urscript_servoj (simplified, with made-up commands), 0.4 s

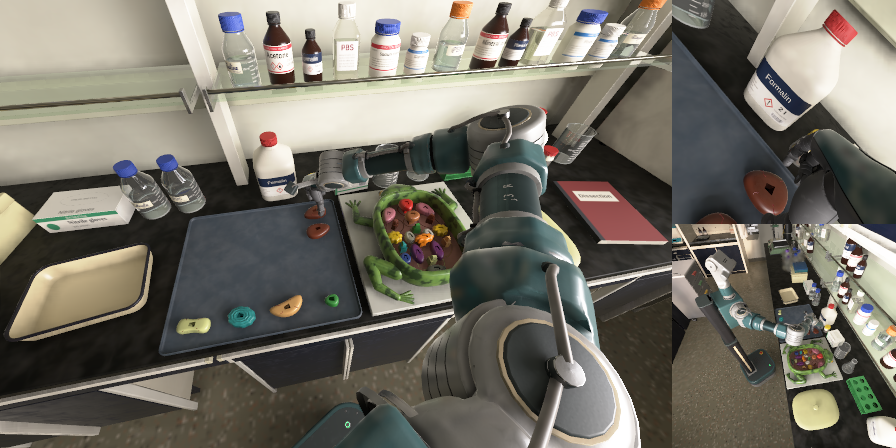R joints 92 64 -118 95 51 -42 65, 590 -341 46, 0 -1 -100, 98 -18 0, 40, tips 14 9 124, 15 84 125, 6 43 74, -10 40 66, -21 39 60. Torso joints 684. Base. Head -38 49. Camera 115 -53 601, 51 -40 -76, -61 -79 0
servoj([1.6135, 1.1197, -2.0549, 1.6600, 0.8893, -0.7262, 1.1311])
rq_move(148)
set_thumb([0.014, 0.009, 0.124])
set_index([0.015, 0.084, 0.125])
set_middle([0.006, 0.043, 0.074])
set_ring([-0.010, 0.040, 0.066])
set_little([-0.021, 0.039, 0.060])
set_torso([0.684])
set_base([0.000, 0.000, 0.0000])
set_head([-0.6623, 0.8615])

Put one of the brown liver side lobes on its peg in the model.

servoj([1.6071, 1.1196, -2.0535, 1.6596, 0.8824, -0.7252, 1.1385])
set_thumb([0.015, 0.008, 0.124])
set_index([0.015, 0.085, 0.125])
set_middle([0.006, 0.044, 0.073])
set_head([-0.6595, 0.8615])
